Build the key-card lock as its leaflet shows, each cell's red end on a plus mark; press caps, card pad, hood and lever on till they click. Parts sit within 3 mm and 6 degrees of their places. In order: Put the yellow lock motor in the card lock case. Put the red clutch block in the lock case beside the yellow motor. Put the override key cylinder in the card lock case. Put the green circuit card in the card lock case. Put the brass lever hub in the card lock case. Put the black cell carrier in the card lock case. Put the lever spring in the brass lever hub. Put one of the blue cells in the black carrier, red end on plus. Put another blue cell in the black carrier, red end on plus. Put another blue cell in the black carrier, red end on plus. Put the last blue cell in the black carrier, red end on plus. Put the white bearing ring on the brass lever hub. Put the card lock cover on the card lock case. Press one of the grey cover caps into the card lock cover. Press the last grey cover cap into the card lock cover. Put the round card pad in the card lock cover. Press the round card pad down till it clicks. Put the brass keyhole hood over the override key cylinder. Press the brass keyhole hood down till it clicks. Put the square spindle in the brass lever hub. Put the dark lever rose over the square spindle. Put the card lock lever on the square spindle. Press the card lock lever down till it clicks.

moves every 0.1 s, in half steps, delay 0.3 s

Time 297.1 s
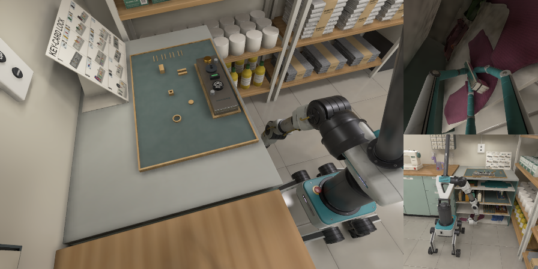C557 R521851353418542460535591524018t500488699i514508699m486509700e588733401

R479496490
R479498490
R483498492
R489498494
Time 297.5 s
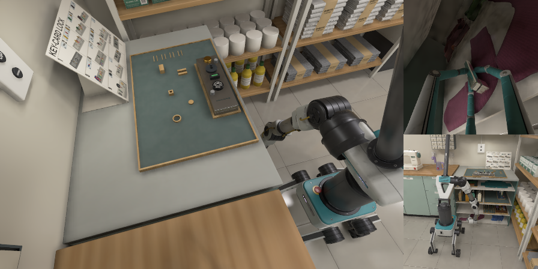C557 R518851351418542460535591524018t500488699i514508699m486509700e587734399

hold
hold
hold
R493496499
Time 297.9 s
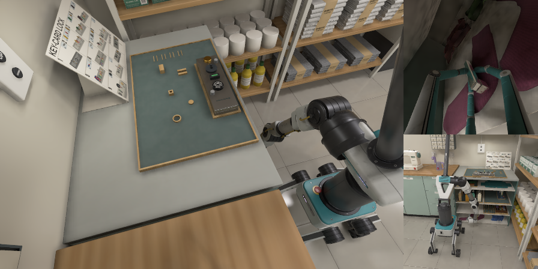C557 R514851350418542460535591524018t500487699i514507699m486509700e585734398

R486496497
R479496496
R474496495
R474498495
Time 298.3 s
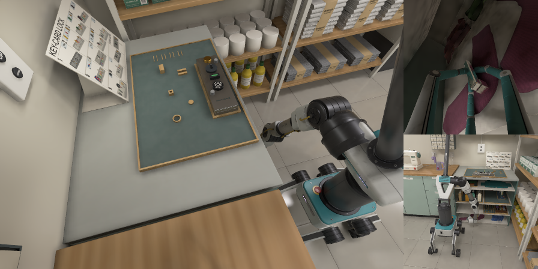C557 R513851349418542460535591524018t500487699i514507699m486508700e585734397

R476498496
R476498496
R476496496
R476496496
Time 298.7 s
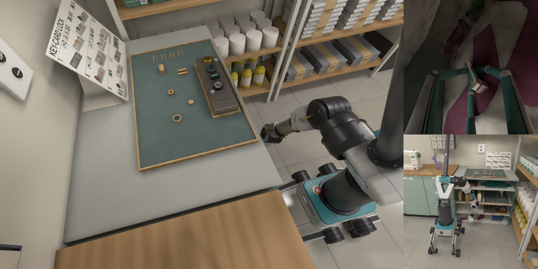C557 R509851349418542460535591524018t500487699i514507699m486508700e582734396

R477496497
R476498496
R474498495
R476496496
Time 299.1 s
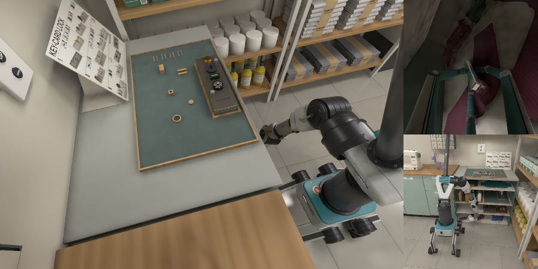C557 R505851348418542460535591524018t500487699i514507699m486508700e580734394

R479496496
hold
R494494497
R499492499
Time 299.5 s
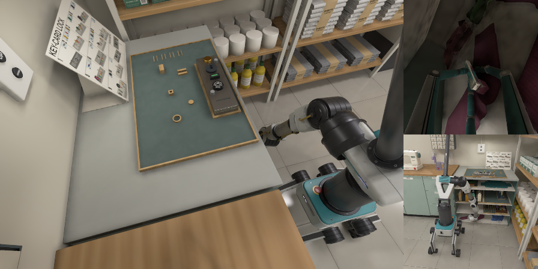C557 R500851347418542460535591524018t500487699i514507699m486508700e578734392

R500490500
R501488501500500503500
R504488501499500504500
R506490503497500506500
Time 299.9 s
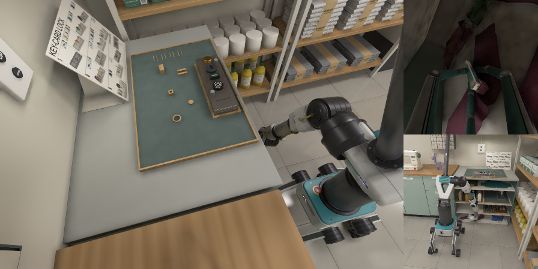C557 R499851347419542460535591524018t500487699i514508699m486508700e577734392

R506490503
hold
hold
hold
